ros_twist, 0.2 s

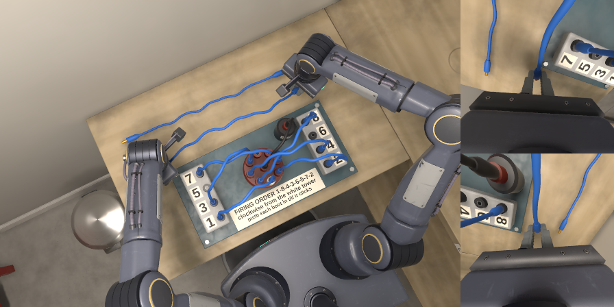R 528 -205 101, -1 3 -100, 93 36 0, 14. L 495 221 85, 1 -1 -100, -97 -26 0, 14. Base. Camera 296 116 1138, 14 -7 -99, -44 -90 0

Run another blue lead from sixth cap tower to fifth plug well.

right_twist: {linear: {x: -0.021, y: 0.117, z: -0.005}, angular: {x: 0.52, y: 0.24, z: 0.44}}
right_gripper: {position: 0.000}
left_twist: {linear: {x: -0.041, y: -0.004, z: 0.013}, angular: {x: -0.52, y: -0.16, z: 0.00}}
left_gripper: {position: 0.000}
cmd_vel: {linear: {x: 0.000, y: 0.000}, angular: {z: 0.00}}
